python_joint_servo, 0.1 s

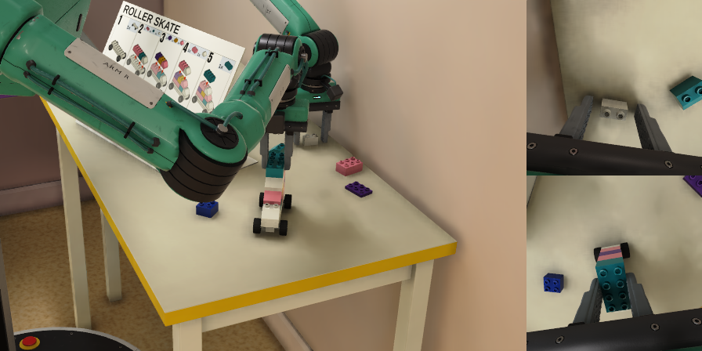R joints 60 8 -80 93 59 -96 -8, 496 78 106, 1 0 -100, 100 -1 1, 30. L joints 72 57 -104 92 -102 62 -30, 550 387 17, -1 1 -100, -94 -34 1, 54. Torso joints 687. Base. Camera 585 -1294 799, -7 88 -47, 100 10 3
right.servo_j([1.040, 0.137, -1.405, 1.622, 1.032, -1.668, -0.144])
right.gripper.move(0.030)
left.servo_j([1.254, 0.995, -1.823, 1.610, -1.787, 1.079, -0.528])
left.gripper.move(0.054)
torso.move(0.687)
base.move(0.000, 0.000, 0.000)

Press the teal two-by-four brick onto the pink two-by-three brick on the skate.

right.servo_j([1.035, 0.142, -1.405, 1.626, 1.029, -1.662, -0.142])
right.gripper.move(0.021)
left.servo_j([1.254, 0.995, -1.822, 1.613, -1.788, 1.080, -0.526])
torso.move(0.686)
